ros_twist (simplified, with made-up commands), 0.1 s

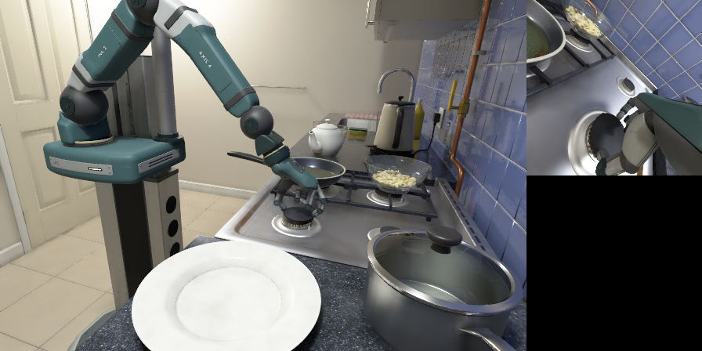R 46 603 9, 0 -4 -100, 0 100 -4, 41, tips 16 10 114, 15 87 114, 6 45 63. Camera 716 735 336, -90 -30 -33, -32 95 2

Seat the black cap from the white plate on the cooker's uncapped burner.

twist: {linear: {x: 0.000, y: -0.017, z: -0.017}, angular: {x: 0.00, y: 0.00, z: 0.00}}
gripper: {position: 0.026}
thumb: {thumb_x: 0.000, thumb_y: 0.000, thumb_z: 0.000}
index: {index_x: 0.000, index_y: 0.000, index_z: 0.000}
middle: {middle_x: 0.000, middle_y: 0.000, middle_z: 0.000}
